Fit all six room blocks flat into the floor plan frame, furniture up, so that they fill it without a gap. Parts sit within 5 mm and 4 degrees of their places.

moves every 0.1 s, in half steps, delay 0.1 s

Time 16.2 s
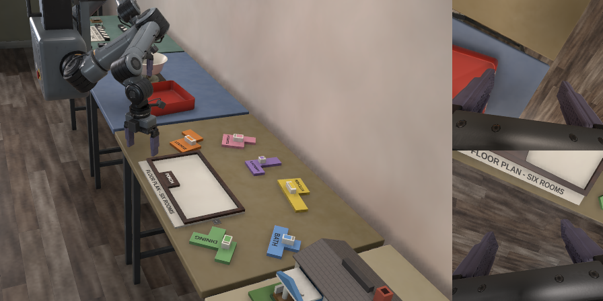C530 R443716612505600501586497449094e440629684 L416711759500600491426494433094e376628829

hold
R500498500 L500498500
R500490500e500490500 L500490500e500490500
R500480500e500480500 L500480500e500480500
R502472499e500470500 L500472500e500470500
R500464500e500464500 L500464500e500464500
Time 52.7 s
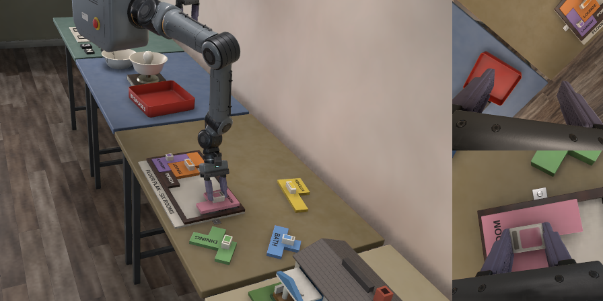C530 R511761612521588457410501456044e502625618 L465649763502600491446494416094e409566820

R498508501
R500508500
R500508500
R500510500
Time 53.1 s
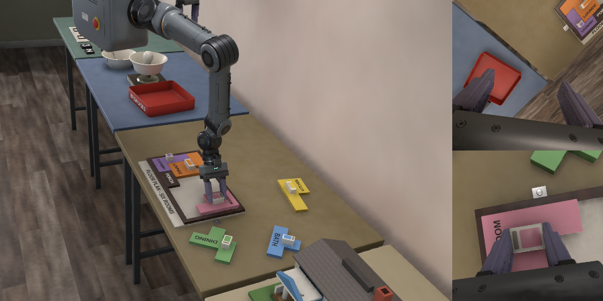C530 R510762612521588457410500456044e501627617 L465649763502600491446494416094e409566820

R501508502
R501508502
R500508500
hold
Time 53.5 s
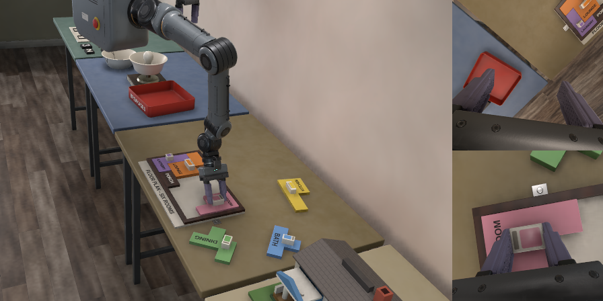C530 R510764612521588457410500456044e500629617 L465649763502600491446494416094e409566820

hold
hold
R500500500500500500514
hold
hold
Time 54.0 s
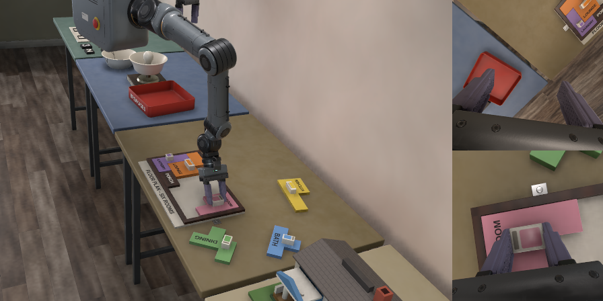C530 R510765612521588457410500456044e500629616 L465649763502600491446494416094e409566820

hold
R500496500
R505476502500502500500
R516456509
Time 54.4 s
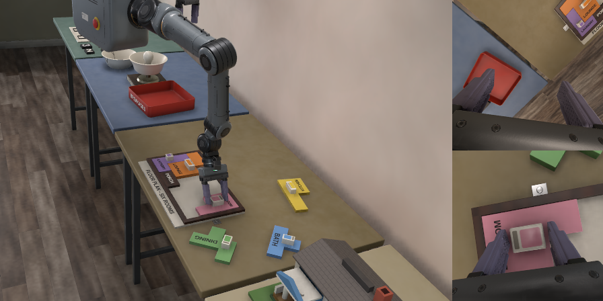C530 R510764613521588457410500457058e500629617 L465649763502600491446494416094e409566820

R545442524503502501500
R572440539503506501482
R605460559504508499500
R633488576508508493500
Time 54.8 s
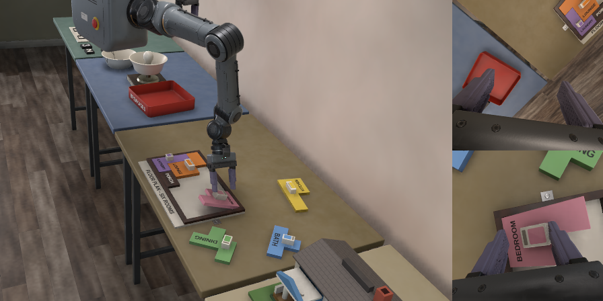C530 R517751616515588455409495460061e504618620 L465650763502600491446494416094e409566820

R661508591513508484500
R509508512501500497513 B500500500
hold
hold
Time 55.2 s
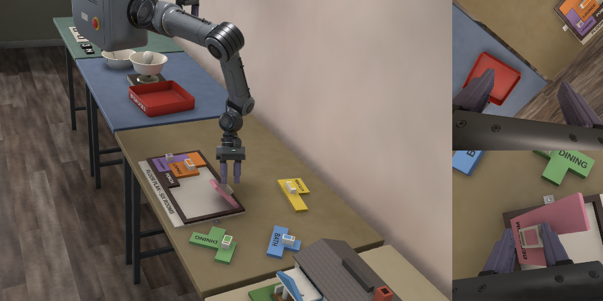C530 R520747618507587451409485461040e504618620 L465650763502600491446494416094e409566820

hold
hold
hold
R500502500
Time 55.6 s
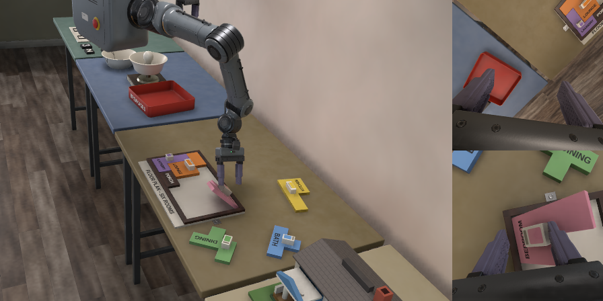C530 R520748618509587452409488461059e504619620 L465649763502600491446494416094e409566820

hold
hold
hold
hold
hold
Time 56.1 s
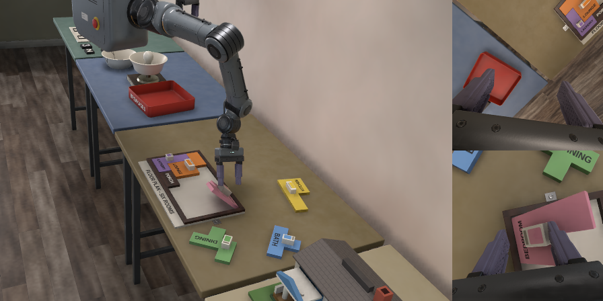C530 R520748618510588453408489461059e504619620 L465649763502600491446494416094e409566820

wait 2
R497504499502500499500
R495506498
R495506498501498497500
R493508498
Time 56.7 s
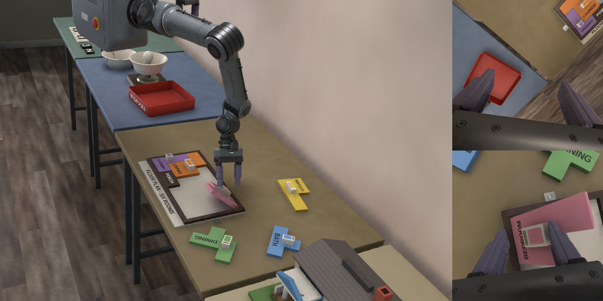C530 R519749617510588453408490461059e504618620 L465649763502600491446494416094e409566820

R492508497501500497500
R492510497501500497500
R495508498501498497500
R495508498
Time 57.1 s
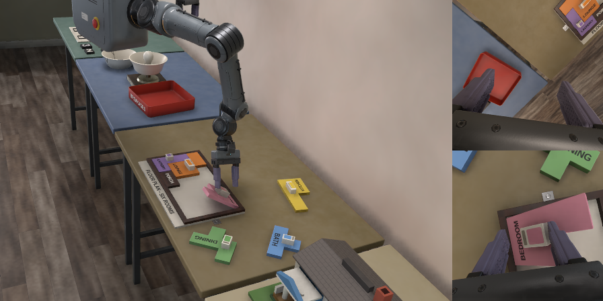C530 R517750616512588454409491460059e504619620 L465649763502600491446494416094e409566820

R497508497501500497500
R495510498501500497500
R496510500501498497500
R496508500501498497500
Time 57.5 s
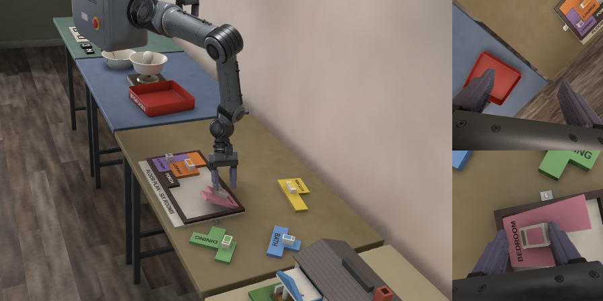C530 R516752616513588454409493459059e504620620 L465649763502600491446494416094e409566820

R497508499503498497500
R497510497
R497510497501500497500
R496510500501500497500
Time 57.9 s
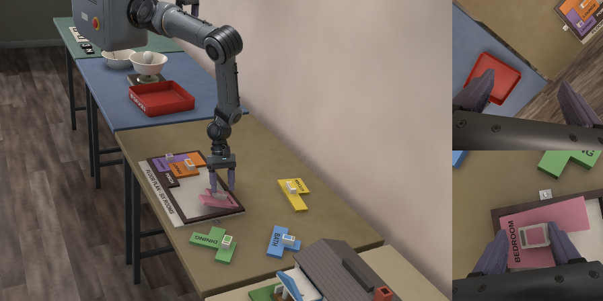C530 R515754615515588456409494458059e503620619 L465649763502600491446494416094e409566820

R496510500501498497500
R497510499501498497500
R497510499
R497510499501500497500
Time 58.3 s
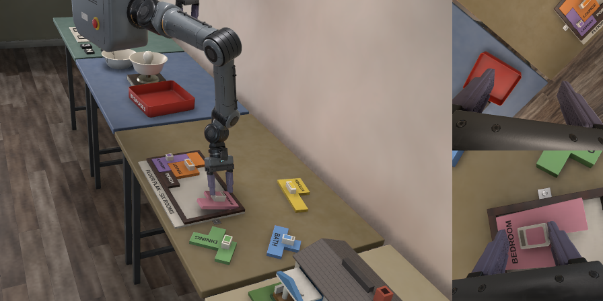C530 R514756615517588456410496458059e503622619 L465649763502600491446494416094e409566820

R498510501
R498510501501498497500
R498510501
R498510501501500497500
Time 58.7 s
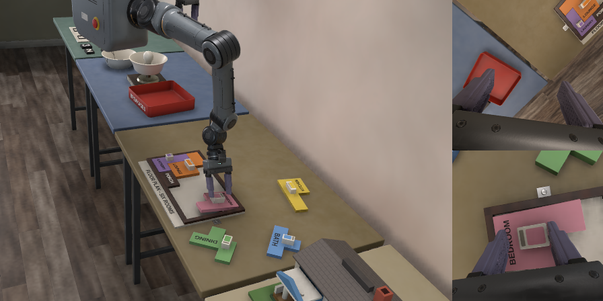C530 R513759614518588457410497457059e502624618 L465649763502600491446494416094e409566820

R500510500501500497500
R499510498501498497500
R500510500501498497500
R500510500
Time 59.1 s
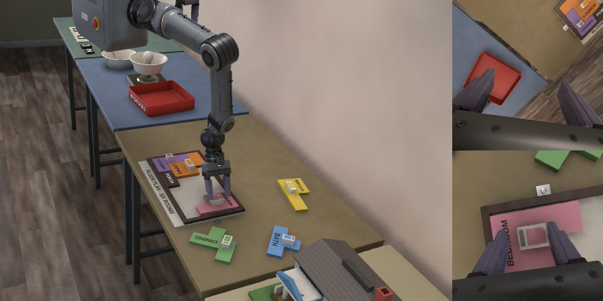C530 R512761614520588457410499456059e501626617 L465649763502600491446494416094e409566820

R496508500501500497500
R492506497
R492504495
R494502496
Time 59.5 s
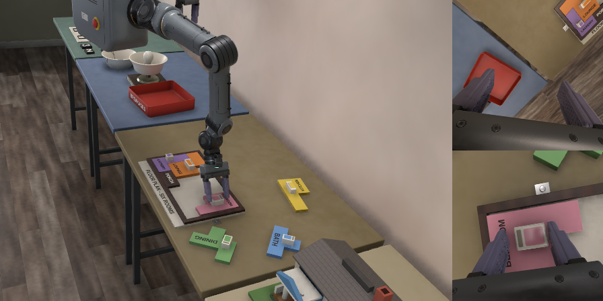C530 R511763614521588458410500456058e500627617 L465649763502600491446494416094e409566820

R497500499
hold
hold
R500504500
R499508498
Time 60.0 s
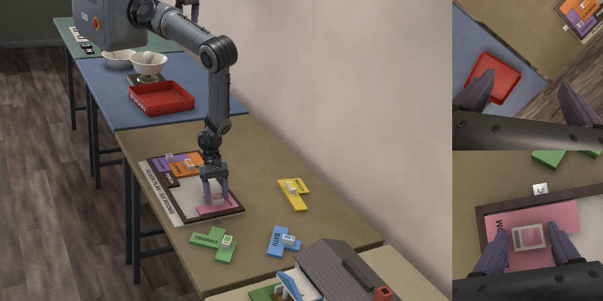C530 R511763613521588458410500456058e500627617 L465649763502600491446494416094e409566820

R499510498
R501510497
hold
hold
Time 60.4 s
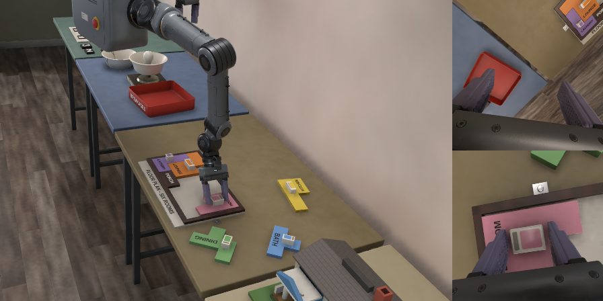C530 R511765613521588458410500456058e499629616 L465649763502600491446494416094e409566820

R501500502500500500460
R500500500500500500460
R500500500500500500460
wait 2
R500500500500500500460
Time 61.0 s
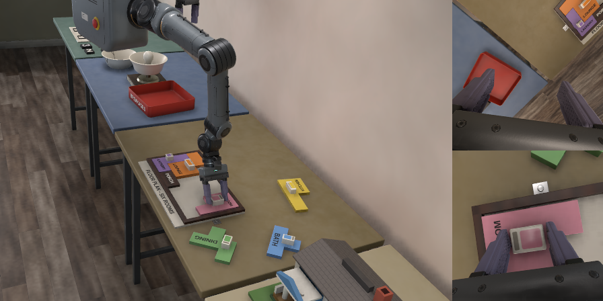C530 R511765613521588458410500456047e499629616 L465649763502600491446494416094e409566820

R500500500500500500490
R502498499500500500490
R501498497500500500490
hold
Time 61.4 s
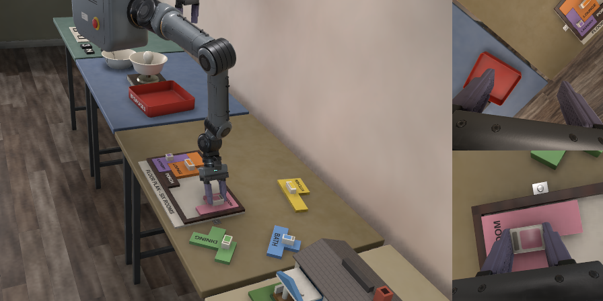C530 R511765613521588458410500456044e499629616 L465649763502600491446494416094e409566820

R500500496
hold
R499502498
R500502500
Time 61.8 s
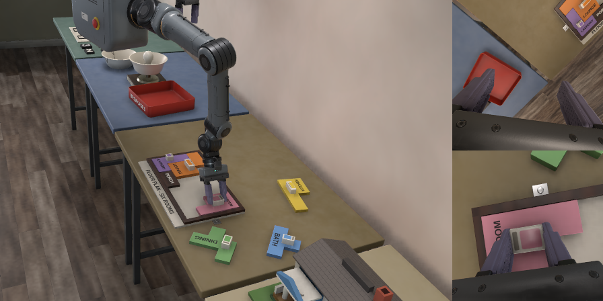C530 R511765612521588458410500456044e499629616 L465649763502600491446494416094e409566820

hold
hold
R500500500
hold
hold
hold
R500500500500500500521
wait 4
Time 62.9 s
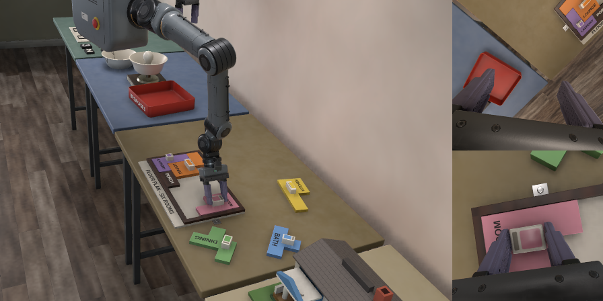C530 R511765612521588458410500456057e499629616 L465649763502600491446494416094e409566820

hold
R500494500
R500482500
R500468500
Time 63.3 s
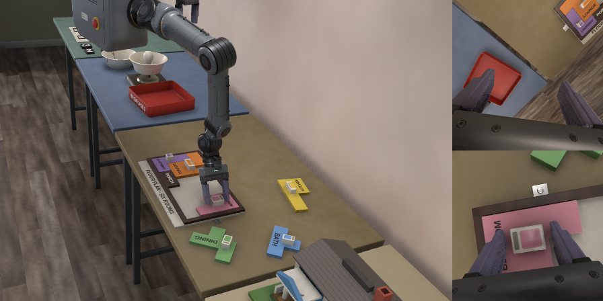C530 R511764612521588458410500456065e500629616 L465649763502600491446494416094e409566820

R500452500
R510446505500502500500
R535458519503504501500
R560474535503504501475
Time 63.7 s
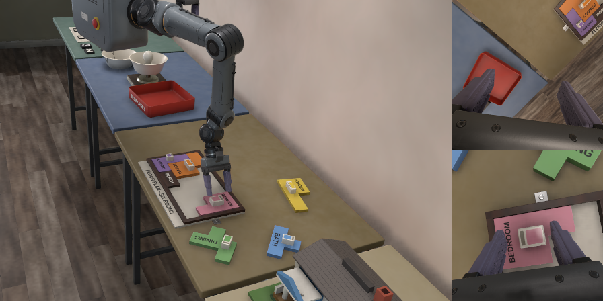C530 R512754613520588458410500457065e504619620 L465649763502600491446494416094e409566820

R582486546503506501500
R593496553503508501500
R598500555503508501500
R597500553503506501500
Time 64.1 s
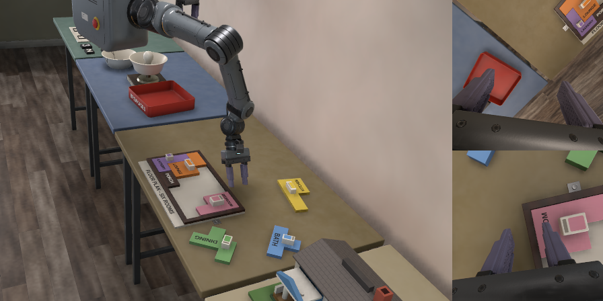C530 R531751624518589459408501461040e504620620 L465649763502600491446494416094e409566820

R597500553503506501500
R597500553503508501500
R595502554503508501500
R595502554503506501500
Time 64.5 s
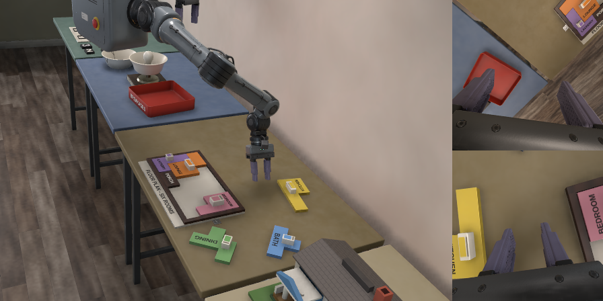C530 R553751635514591461406500467040e500641620 L465649763502600491446494416094e409566820

R595502554503506501500
R593504553502506499500
R582510546502506499500
R564516534
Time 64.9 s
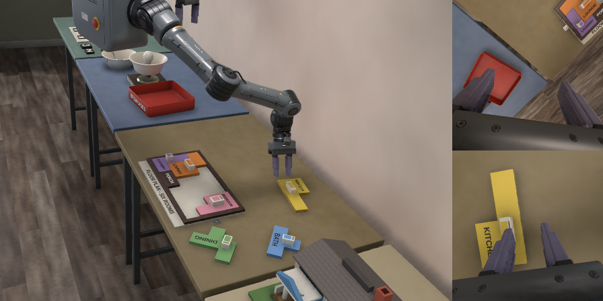C530 R573752647511592462404500471040e506659636 L465649763502600491446494416094e409566820

R541518519499502498500
R522518509
hold
hold
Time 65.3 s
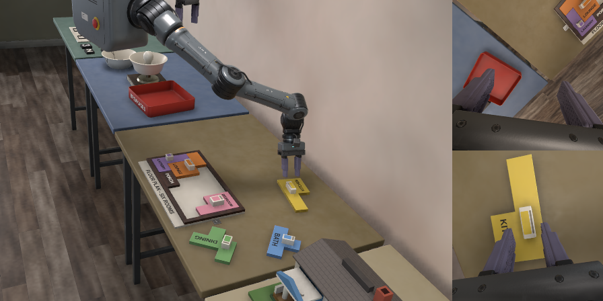C530 R581756652510592462404500473040e511663649 L465649763502600491446494416094e409566820

hold
hold
R503514492
R505530485
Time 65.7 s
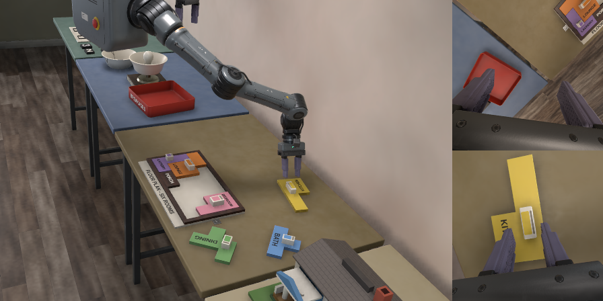C530 R581756651511592462404500472040e511663649 L465649763502600491446494416094e409566820

R504542483
R504544483
R503536486
R504524488499500498460
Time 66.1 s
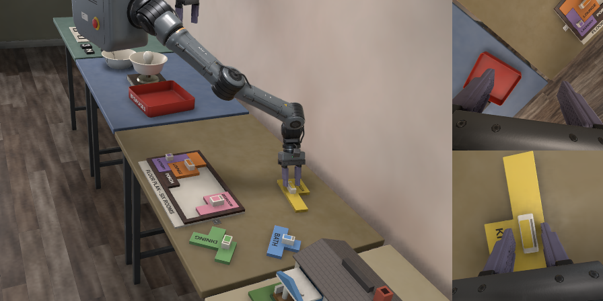C530 R582765648510592462404500473040e511665652 L465649763502600491446494416094e409566820

hold
hold
R499500498
hold
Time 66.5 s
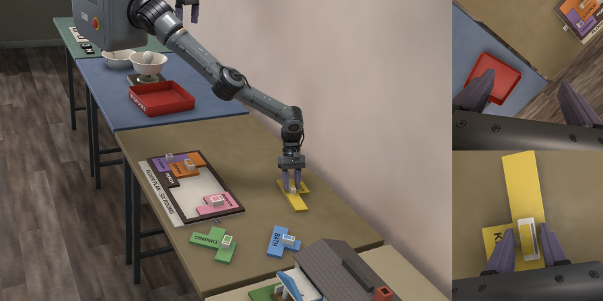C530 R582767647511592462404500473030e511666654 L465649763502600491446494416094e409566820

R500500500
R500496500
R498478501
R496456500500494500500
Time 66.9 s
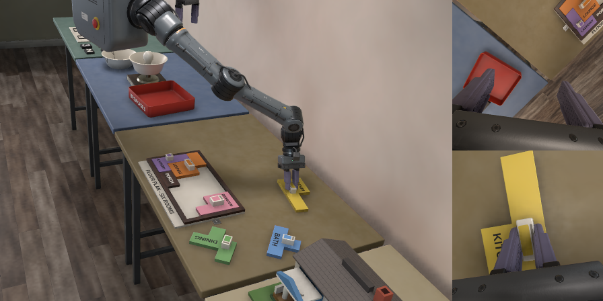C530 R582766647511592462404500473021e511666654 L465649763502600491446494416094e409566820

R491432499500482500500
R478420500501468502500
R470436499501456502500
R463462499501448502500
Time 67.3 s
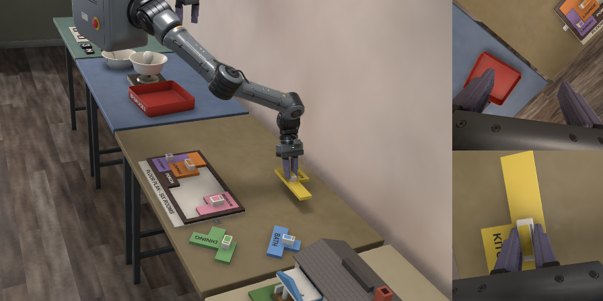C530 R579751646518592464410501456021e508659639 L465649763502600491446494416094e409566820

R458484503501444502500
R458494503500442500500
R458500503502442499500
R456502504503442501500
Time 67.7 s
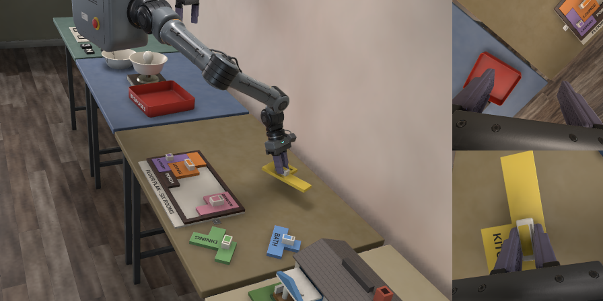C530 R570748647531592475437500422021e503644624 L465649763502600491446494416094e409566820

R459500505501444502500
R459500505500444500500
R458500503500444500500
R456500504502444499500
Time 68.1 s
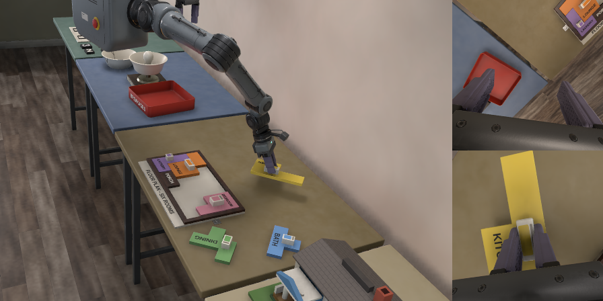C530 R560748648538592490476500403021e502627619 L465649763502600491446494416094e409566820

R456500504502442499500
R456500504500442500500
R456498504500444500500
R456498504500444500500
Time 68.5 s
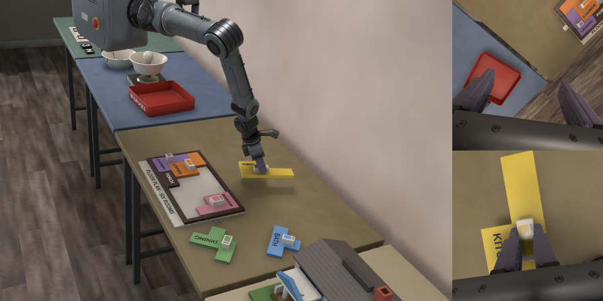C530 R550748649539592507519500402021e503615620 L465649763502600491446494416094e409566820

R456500502500444500500
R455500504502444499500
R452500503502444499500
R451500501500444500500
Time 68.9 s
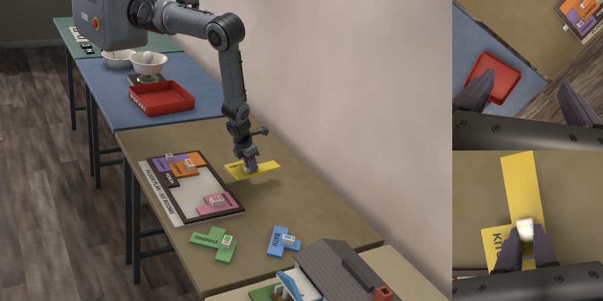C530 R540748649532592523559500419021e504611621 L465649763502600491446494416094e409566820

R451500501500442500500
R454500502501442502500
R451500501501444502500
R451500499500444500500
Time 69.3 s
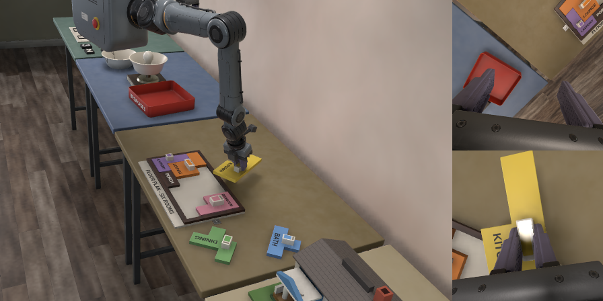C530 R529748650519592535588500452021e505609622 L465649763502600491446494416094e409566820

R451502499500444500500
R451500499500444500500
R451500499500444500500
R451502499500444500500
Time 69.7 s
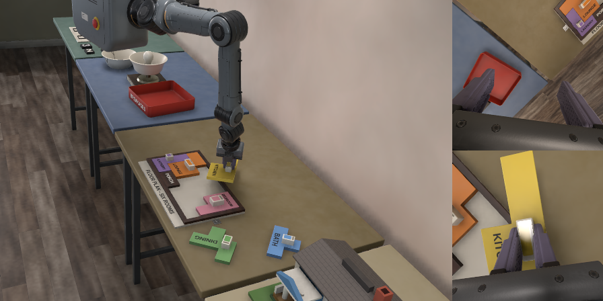C530 R518748650503592539600500493021e506609624 L465649763502600491446494416094e409566820

R452512497500446500500
R456522495500448500500
R463536497500458500500
R474544499500470500500
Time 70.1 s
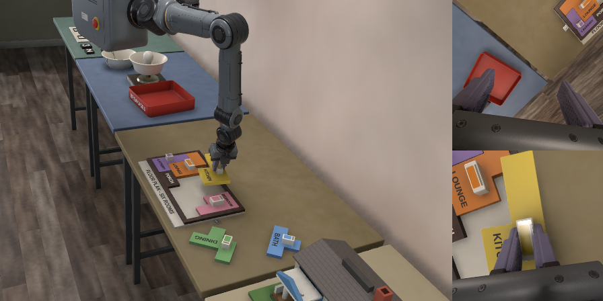C530 R508752649487592537595500533021e507611624 L465649763502600491446494416094e409566820

R485542499498482501500
R493534498498492501500
R497518499
hold
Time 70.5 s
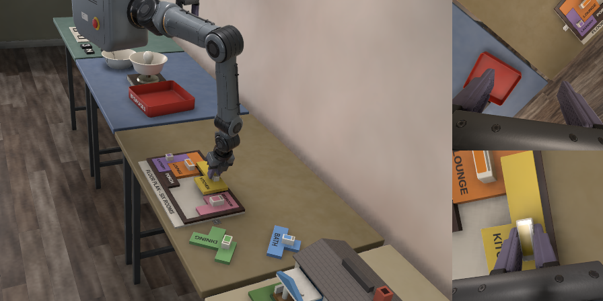C530 R505760649483592535590500543021e504620620 L465649763502600491446494416094e409566820

R503500501500500500500
hold
hold
hold
R500502500
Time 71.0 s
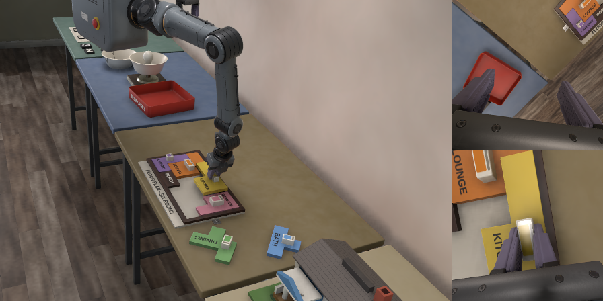C530 R505761649483592535590500544021e504621620 L465649763502600491446494416094e409566820

R499504503
R499506503
R499508503
R500508500
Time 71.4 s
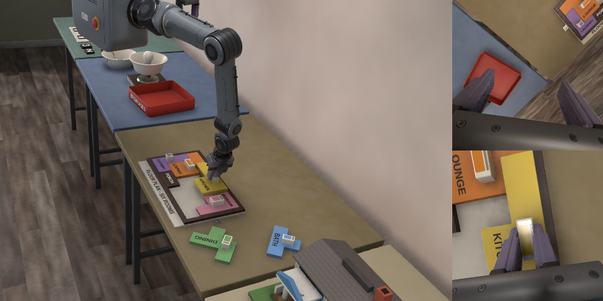C530 R505762649483592535590500543021e503622619 L465649763502600491446494416094e409566820

R500508500
R500508500
R500510500
R500510500
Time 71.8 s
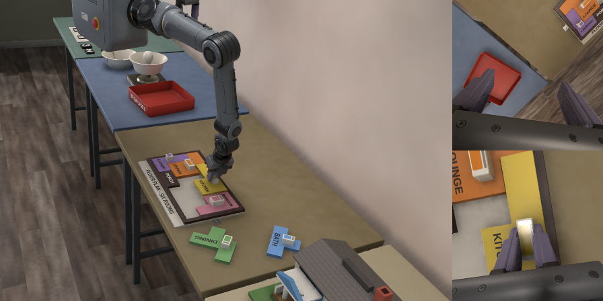C530 R505764649483592535590500544021e502624618 L465649763502600491446494416094e409566820

R500508500
hold
hold
R500502500500500500521
hold
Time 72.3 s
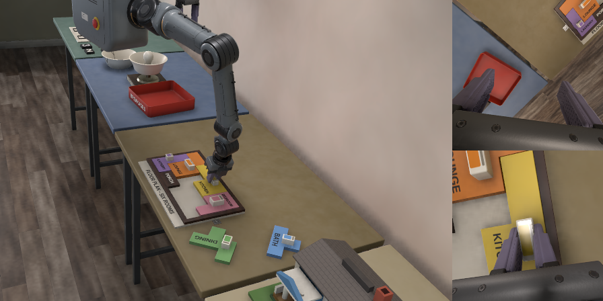C530 R505765649482592536590500544021e501626617 L465649763502600491446494416094e409566820

R500500500
R500500500
hold
hold
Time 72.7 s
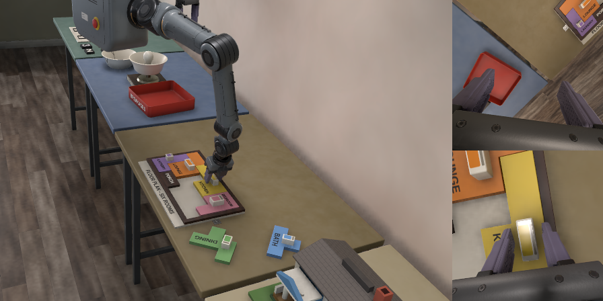C530 R505765649483592536590500543042e501626617 L465649763502600491446494416094e409566820

R500498500
R500486500
R500472500
R500456500
R503446497500502500500
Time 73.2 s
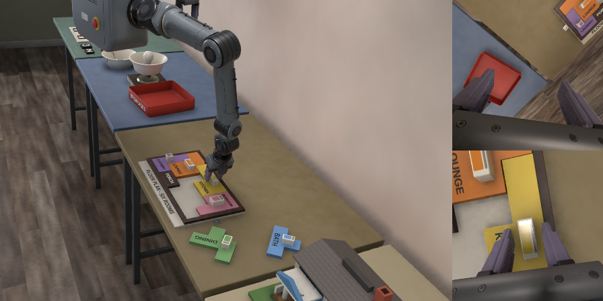C530 R505762649483592536590500543042e503622619 L465649763502600491446494416094e409566820

R518452480503518501500
R533468462505536502500
R543482445508550503500
R553492437509558501500
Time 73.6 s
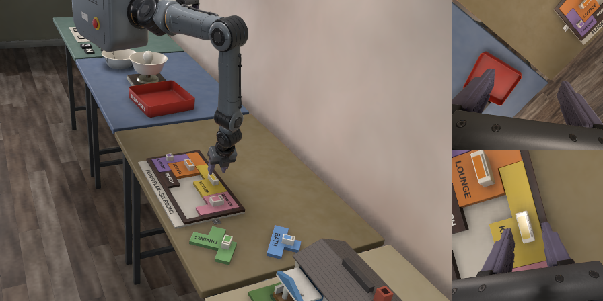C530 R509752645487591539595500531042e507612623 L465649763502600491446494416094e409566820

R558498433511560500500
R558500433510562498500
R558500433509562496500
R560500432509562496500
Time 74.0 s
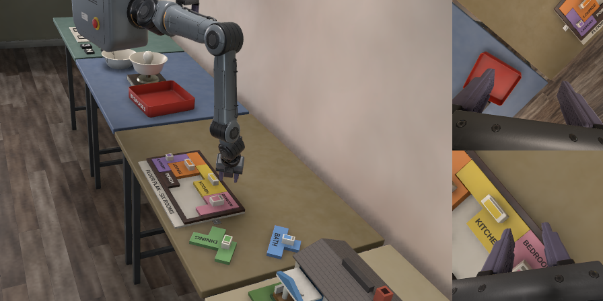C530 R521751631506588547599501486042e503616619 L465649763502600491446494416094e409566820

R559500431509562496500
R559500429509562495500
R558500427506562493500
R560500426506562493500
